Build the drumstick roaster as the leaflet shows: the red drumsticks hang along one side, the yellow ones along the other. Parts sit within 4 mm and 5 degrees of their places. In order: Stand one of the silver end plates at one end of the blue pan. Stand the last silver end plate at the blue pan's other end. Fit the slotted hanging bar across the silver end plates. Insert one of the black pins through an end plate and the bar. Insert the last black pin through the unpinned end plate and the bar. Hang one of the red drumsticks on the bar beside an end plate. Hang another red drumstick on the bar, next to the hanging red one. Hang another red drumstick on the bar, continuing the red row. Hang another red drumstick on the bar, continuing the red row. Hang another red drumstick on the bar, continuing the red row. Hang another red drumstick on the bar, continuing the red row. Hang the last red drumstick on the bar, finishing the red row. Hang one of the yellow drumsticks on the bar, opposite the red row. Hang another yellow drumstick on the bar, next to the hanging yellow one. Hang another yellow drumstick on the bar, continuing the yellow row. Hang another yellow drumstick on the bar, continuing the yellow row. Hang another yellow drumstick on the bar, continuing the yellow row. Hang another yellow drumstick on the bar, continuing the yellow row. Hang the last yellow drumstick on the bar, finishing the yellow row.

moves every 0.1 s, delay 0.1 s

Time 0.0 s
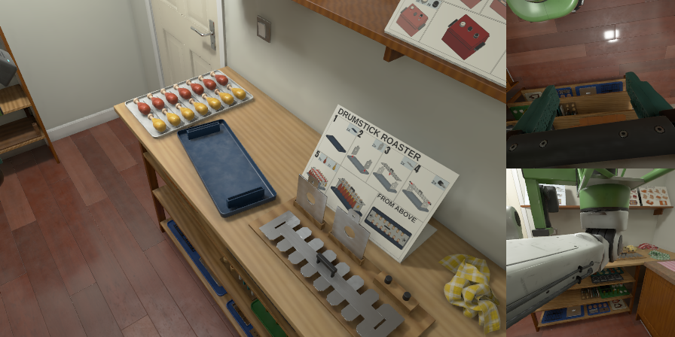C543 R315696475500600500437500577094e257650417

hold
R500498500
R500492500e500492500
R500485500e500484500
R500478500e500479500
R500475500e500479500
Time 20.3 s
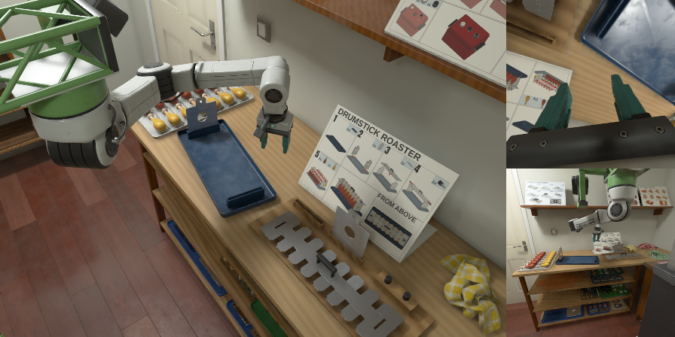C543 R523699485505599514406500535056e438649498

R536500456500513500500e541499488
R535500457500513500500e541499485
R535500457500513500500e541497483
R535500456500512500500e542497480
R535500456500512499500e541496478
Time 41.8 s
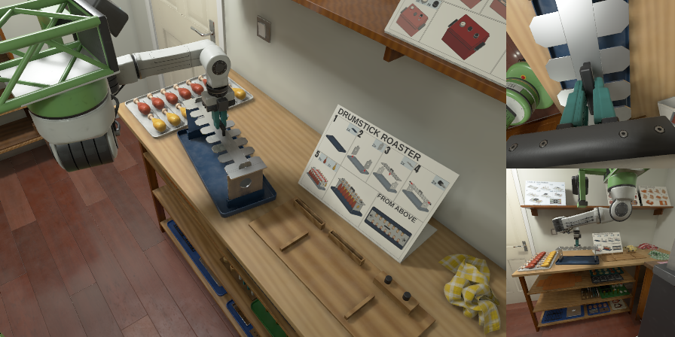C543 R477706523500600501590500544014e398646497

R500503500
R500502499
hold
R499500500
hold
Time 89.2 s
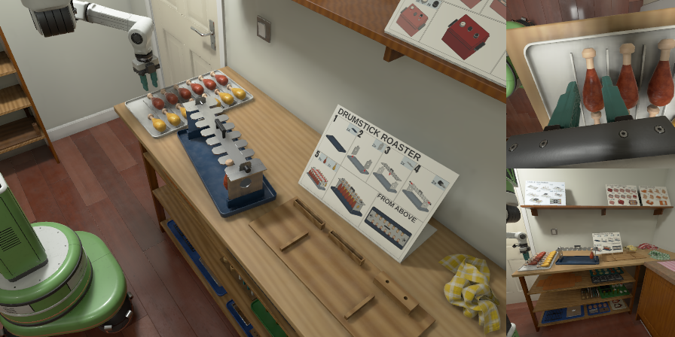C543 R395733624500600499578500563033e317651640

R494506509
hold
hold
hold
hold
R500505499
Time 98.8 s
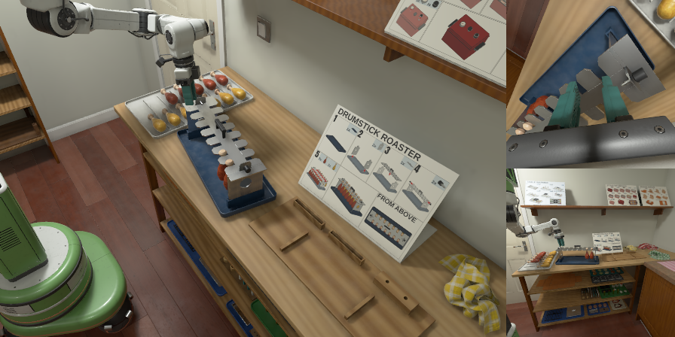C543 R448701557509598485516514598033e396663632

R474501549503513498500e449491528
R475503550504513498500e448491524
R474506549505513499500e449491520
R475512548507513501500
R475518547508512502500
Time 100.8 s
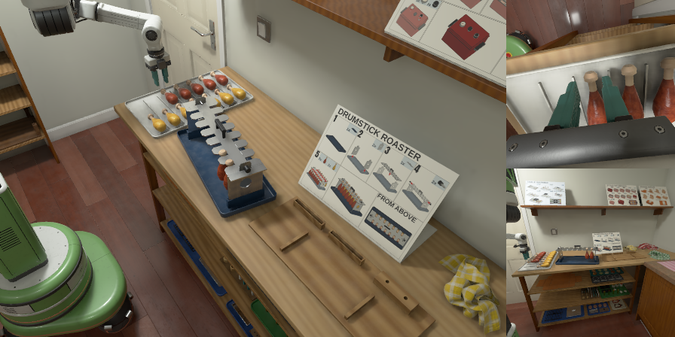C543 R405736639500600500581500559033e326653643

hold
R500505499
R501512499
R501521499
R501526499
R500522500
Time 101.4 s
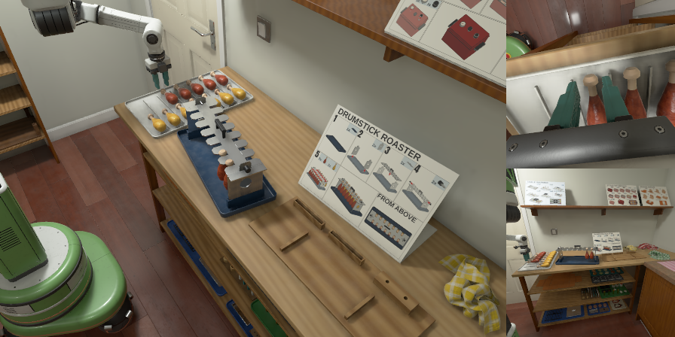C543 R405743639500600500581500559033e327658642

R500514500
R500507500
R500504500
R500501500
hold
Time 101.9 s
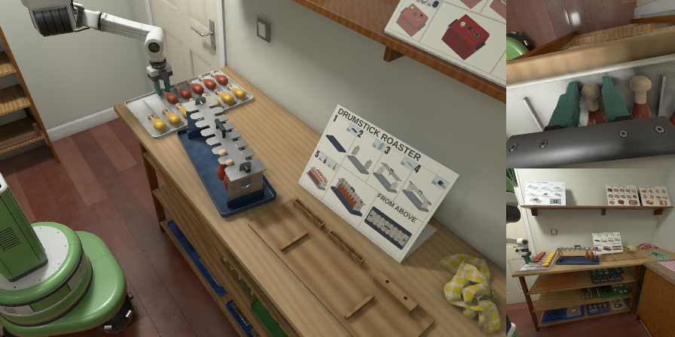C543 R405748639500600500581500559033e328660641

R500499500500500500490
R500500500
hold
hold
hold
hold
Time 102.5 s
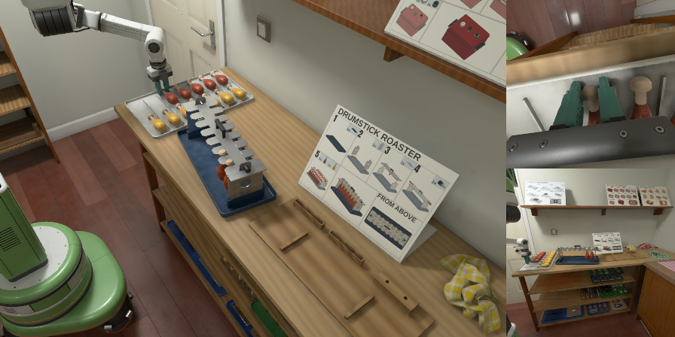C543 R405749639500600500581500559024e328660641

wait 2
R500491499
R501480499
R501464499e496478507
R501453498e496471509
R501445497
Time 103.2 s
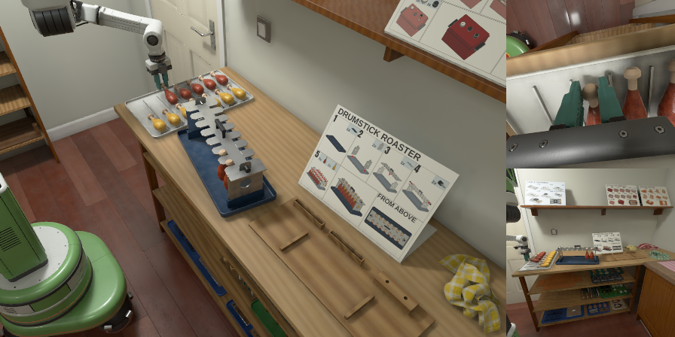C543 R405735638500600500581500559024e326652643

R502444497
R502444497
R502448495e498480503
R504459489500498500500e500495501
R506473480500495500500
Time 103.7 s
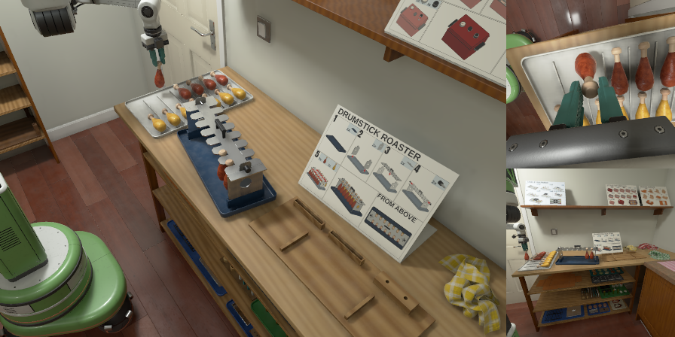C543 R406709636500600500581500559024e325641645

R510487466500490500500
R513495455500487500492
R515500448499485500500
R515501446499484500500
R516501445498484498500e539515502
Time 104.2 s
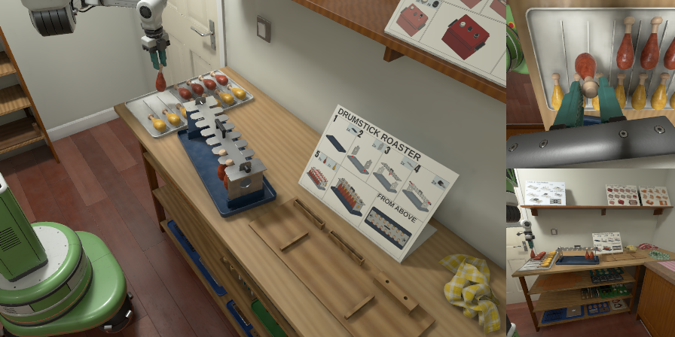C543 R412704615500600500567500575024e334644647

R517501445497484497504
R516501444496484496500
R516501444495484497500
R516501444494484498500
R516501444493484499500
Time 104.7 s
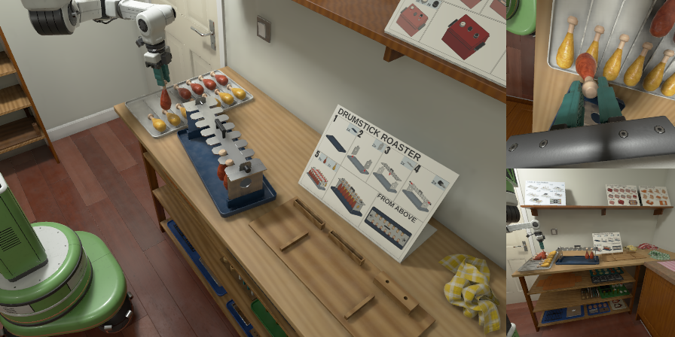C543 R422705583506600494539503592023e361658645

R515501444495484501500e554520483
R516500446497484502500
R519501447498484503500
R520501447497484503500e560506470
R523502448498484503500e561495469
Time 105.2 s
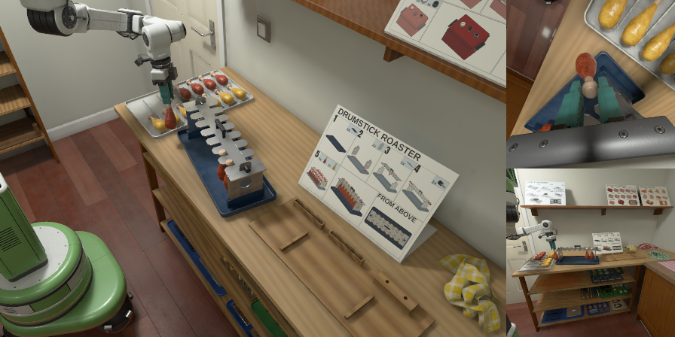C543 R431706554505599489511510599023e392666632

R525502449500485503500e558497463
R526501450501485503500e553502456
R526501450502484502500e548502453
R526502451503484502500e547491453
R526502451503485502500e544483453
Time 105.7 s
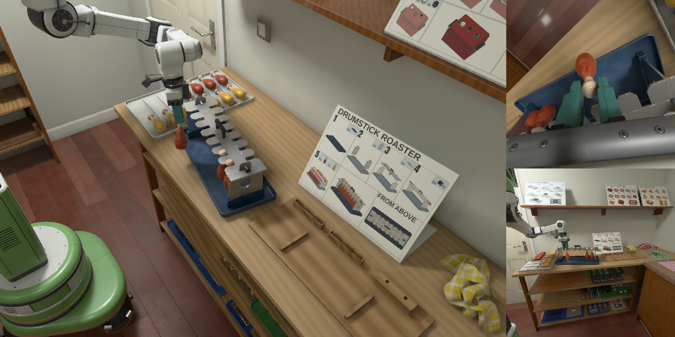C543 R445707527502600494482507598023e421664609

R527501451503485501500e538486450
R527502452503485501500e530493448
R529503459503487501500e523494453
R530504469502489500500e517493461
R526505482501494500500
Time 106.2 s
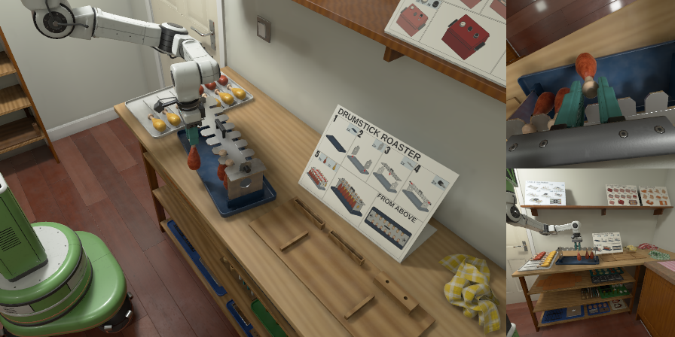C543 R459709504500600500458500591023e436659583

R521504493
R512502499
R505500501500500499500
hold
hold
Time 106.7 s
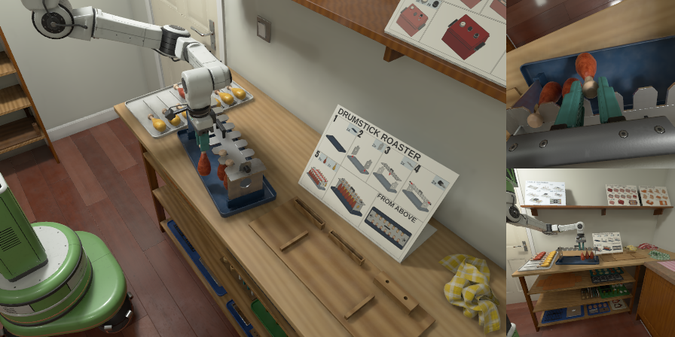C543 R465711502500600500457500590023e437659580

hold
hold
R506500503502500501500
R514500507504500502500
R520500510504500502500
R521500511504500502500
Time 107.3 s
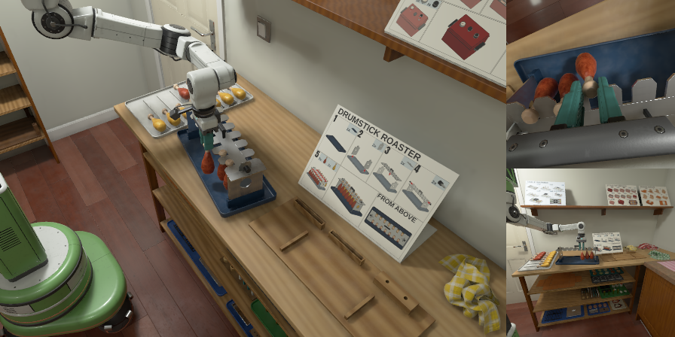C543 R470711505498600504457495590023e438657578

R516502509
R510504506502500501510
R504503503
hold
hold
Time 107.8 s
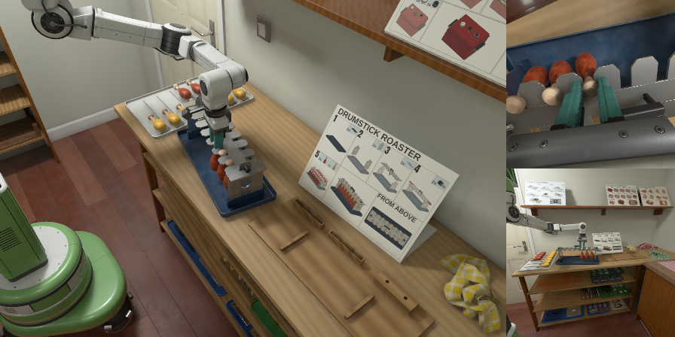C543 R475712508496600508457492590023e439656576

hold
hold
hold
hold
hold
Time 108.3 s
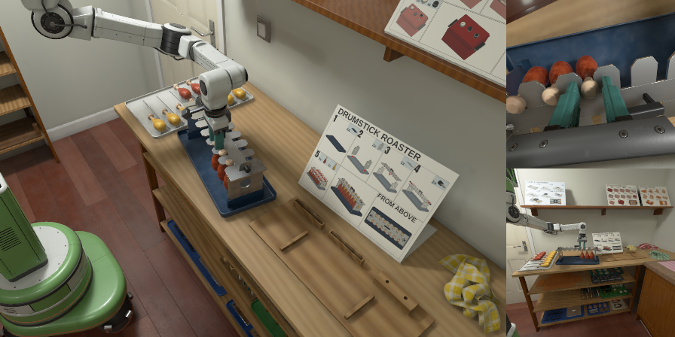C543 R475712508496600507457492590033e439656576

R500491499498500499500
R500481499496500497500e500492510
R500471501492500495500e498491519
R499467504488502493500e493495529
R494473516490505494500e488499537
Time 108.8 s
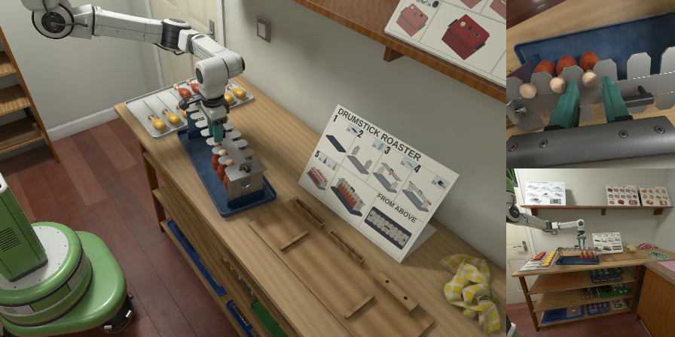C543 R475701508503600496458505590033e438653584

R488484530495509496500e484501541
R482494543499512498500e479503545
R479498550500514498500e473504548
R478499554500515498500e468504549
R478500554501516498500e465503547
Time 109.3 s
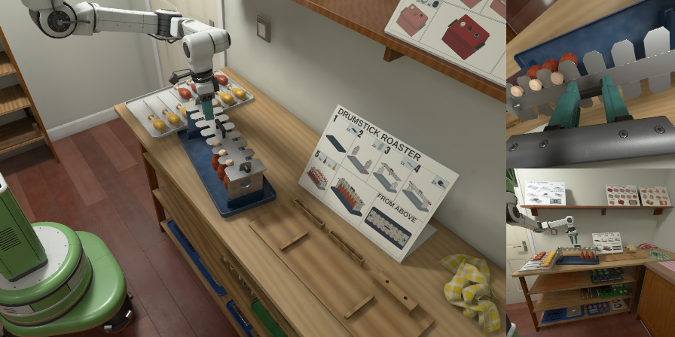C543 R466697530508599490479511597033e425654609

R478501554502515498500e462501545
R478500554502515498500e458499544
R478500555502515498500e455498541
R478500554502515498500e451498539
R478500554502515497500e449496534
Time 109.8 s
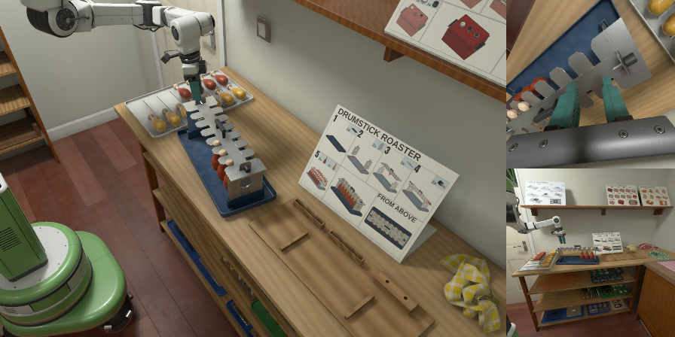C543 R455697556510599491504509599033e407654627

R478500554503515497500
R478502554503515497500
R478505553504515498500
R479512552505515501500
R479519551505514503500e458494511
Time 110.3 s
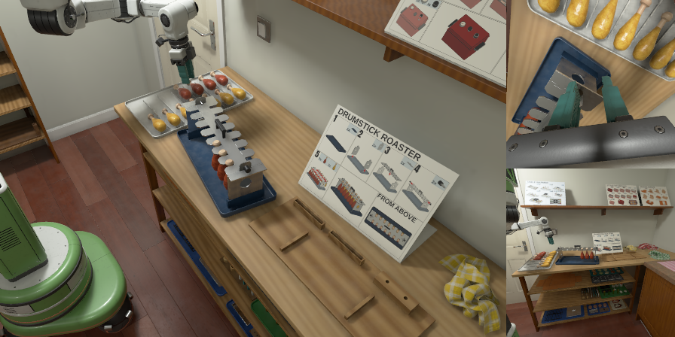C543 R443700588512599493534502594033e373653644

R479525549505513505500e462494509
R479527548505513506500
R480528547505514507500
R479528548504513506500
R479528547502513504500
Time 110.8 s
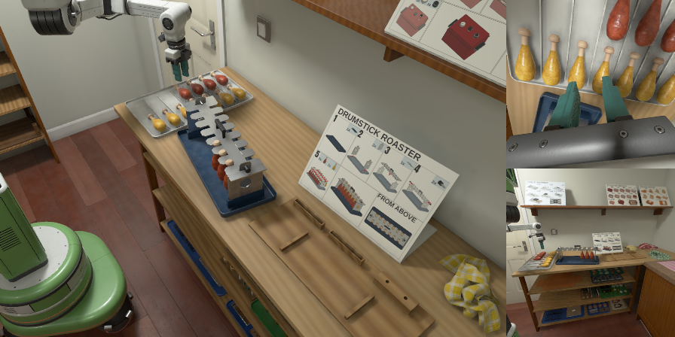C543 R432714614501600500556500583033e356652647

R481528546501513501500e470500500
R481528546501513500500
R481528546500513500500
R481528545500513500500
R482526542500512499500
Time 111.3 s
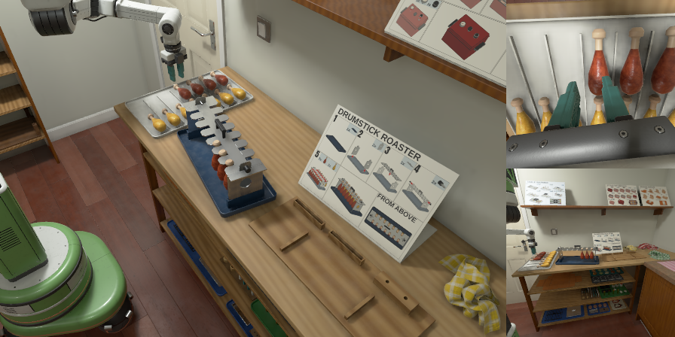C543 R423728636499600500573501569033e344653647

R486519532500510499500
R491512521500507500500
R497506510501503500500
R499502503
hold
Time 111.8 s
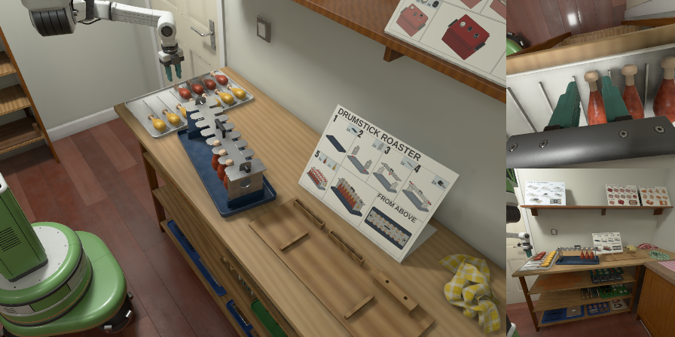C543 R417736648500600500581500559033e338655645

hold
R500505500e501500500
R500512500e503504499
R501521500500501500500e505508498
R501526500e505513496
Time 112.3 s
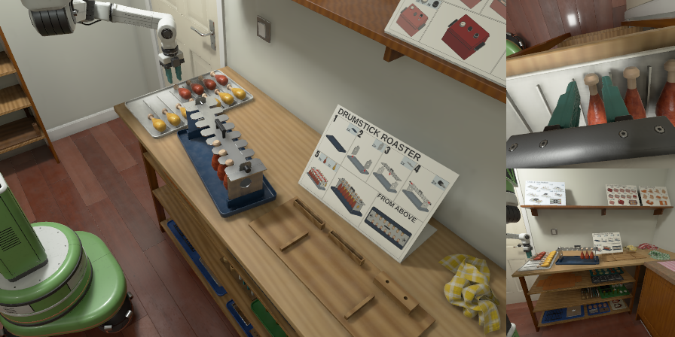C543 R418741648500600500581500559033e339657645

R501522499
R500514499
R500507501
R500504500
hold
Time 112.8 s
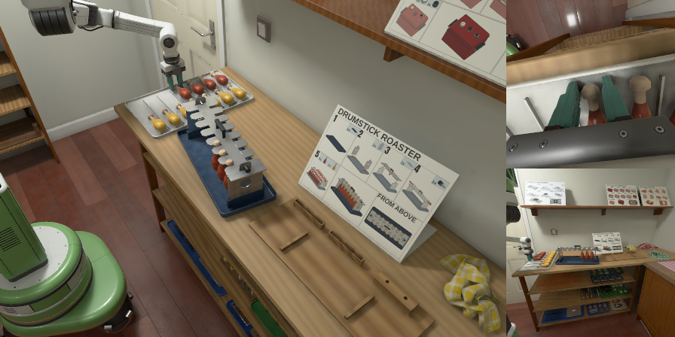C543 R418748648500600500581500558033e340661643

hold
R500499500500500500490
hold
hold
hold
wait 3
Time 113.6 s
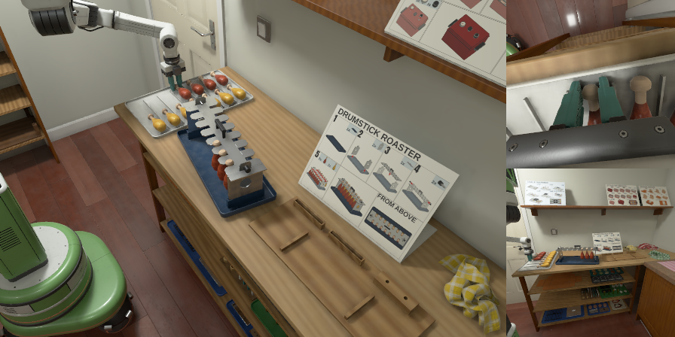C543 R418748648500600500581500558024e340661643

R500500500500500500497
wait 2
R500491499
R500480498
R502464497499500499500
R504452496497500498500
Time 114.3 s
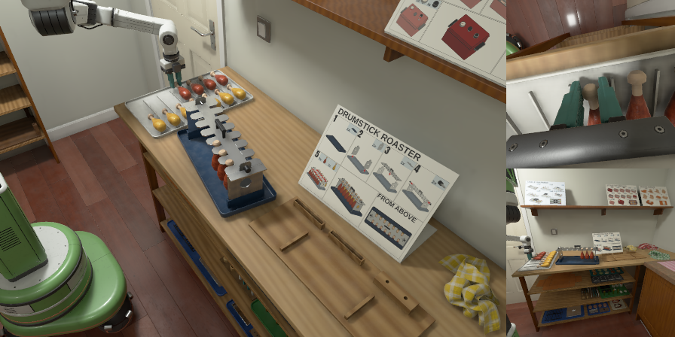C543 R418740648501600500581500558024e339657644

R505445493495500497500e492474507
R506444490494500496500
R507445489494500496500
R507448488494499496500
R507459482495497497500e498485503
